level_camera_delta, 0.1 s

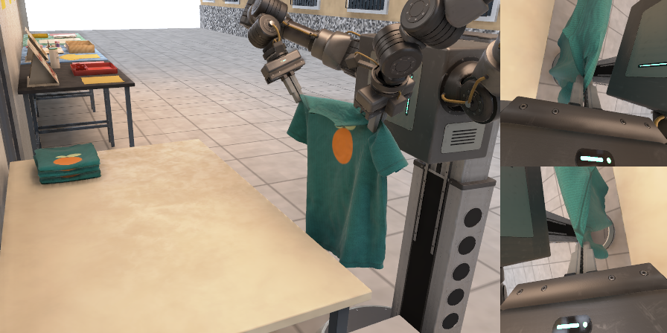R 139 270 1231, 48 81 -33, -85 34 -39, 2. L 275 263 936, 6 81 58, 85 -34 39, 4. Base. Camera 583, 0 36 93, 100 -1 0

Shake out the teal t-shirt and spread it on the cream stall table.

R498512501500500500498 L500500501500500500496 B500500500
